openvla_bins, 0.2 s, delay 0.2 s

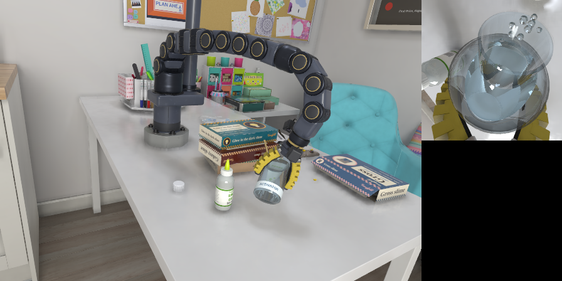R 147 83 662, -43 81 40, 89 46 2, 58. Camera 385, 9 -93 -35

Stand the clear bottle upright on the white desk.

126 130 119 131 157 123 88
